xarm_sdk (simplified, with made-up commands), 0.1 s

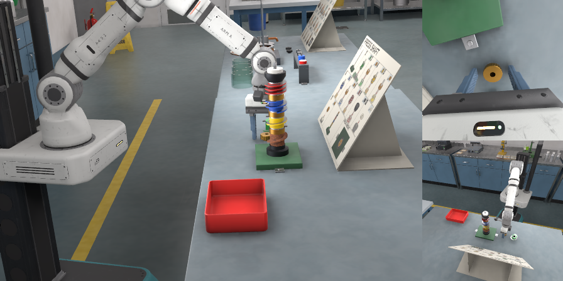R 640 145 795, 0 0 -100, -100 -8 0, 62. Camera 1006 -1502 1383, -29 90 -33, 96 29 -7
arm.set_servo_cartesian([639.6, 144.6, 795.1, -179.8, -0.1, -85.3])
arm.set_gripper_position(480)

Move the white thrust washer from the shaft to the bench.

arm.set_servo_cartesian([639.8, 143.6, 804.8, -179.8, -0.1, -85.3])
